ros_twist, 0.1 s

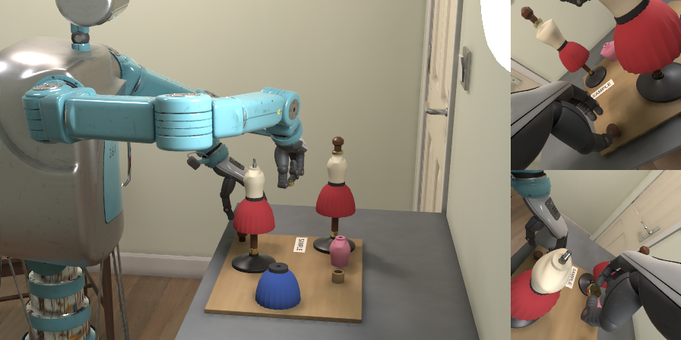R 521 -72 970, 0 0 -100, 41 91 0, 9, tips 18 30 106, 18 64 108, 6 44 65. L 420 74 855, 0 0 -100, -100 -1 0, 35, tips 15 -22 124, 24 -72 125, 6 -72 126. Base. Camera 453 -1709 1504, 0 96 -29, 100 0 1

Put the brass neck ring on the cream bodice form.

right_twist: {linear: {x: -0.059, y: 0.007, z: 0.232}, angular: {x: -0.08, y: 0.03, z: -0.34}}
right_gripper: {position: 0.000}
right_thumb: {thumb_x: 0.000, thumb_y: 0.000, thumb_z: 0.000}
right_index: {index_x: 0.000, index_y: 0.000, index_z: 0.000}
right_middle: {middle_x: 0.000, middle_y: 0.000, middle_z: 0.000}
left_twist: {linear: {x: 0.000, y: 0.000, z: 0.000}, angular: {x: 0.00, y: 0.00, z: 0.00}}
left_gripper: {position: 0.035}
left_thumb: {thumb_x: 0.000, thumb_y: 0.000, thumb_z: 0.000}
left_index: {index_x: 0.000, index_y: 0.000, index_z: 0.000}
left_middle: {middle_x: 0.000, middle_y: 0.000, middle_z: 0.000}
cmd_vel: {linear: {x: 0.000, y: 0.000}, angular: {z: 0.00}}
